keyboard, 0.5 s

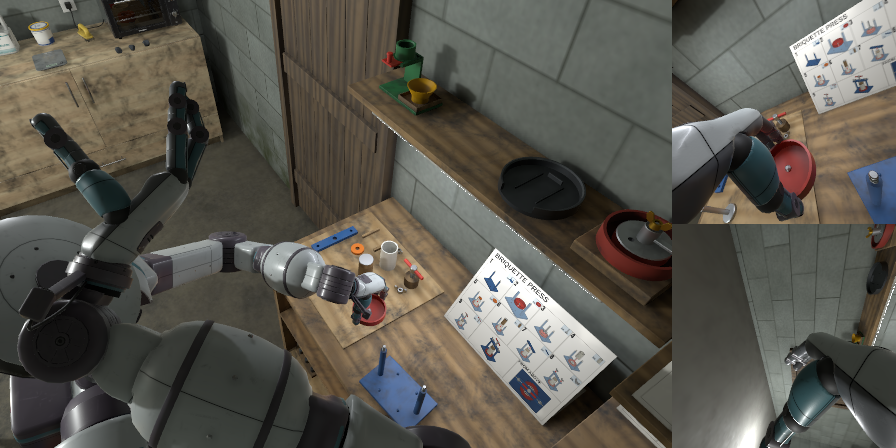R -249 284 437, -36 -60 72, 88 5 48, 119, tips 21 -14 152, 30 130 154, 6 130 155. L 87 1134 721, 1 100 1, -66 1 -75, 91, tips 21 -3 154, 30 -116 155, 6 -114 155. Base. Camera 1331, -1 73 68, 100 1 0

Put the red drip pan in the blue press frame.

L> d44 r62 s90 e15 x15
